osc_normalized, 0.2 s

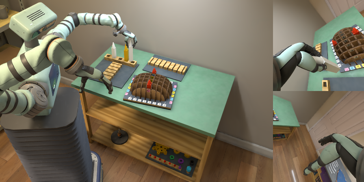R 337 -352 600, 0 0 -100, 100 0 0, 81, tips 13 -10 103, 18 89 104, 3 90 105. L 484 419 297, -1 0 -100, -100 -3 1, 21, tips 13 -23 106, 18 -57 106, 3 -56 106. Base. Camera 442 -1022 1190, 4 74 -67, 100 -6 0

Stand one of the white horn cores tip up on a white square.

[0.000, 0.000, 0.000, 0.000, 0.000, 0.000, -1.00, 0.000, 0.000, 0.000, 0.000, 0.000, 0.000, 0.000, 0.000, 0.000, 0.143, -0.238, -0.026, -0.006, 0.009, -0.223, 0.85, 0.000, 0.000, 0.000, 0.000, 0.000, 0.000, 0.000, 0.000, 0.000, 0.000, 0.000, 0.000]
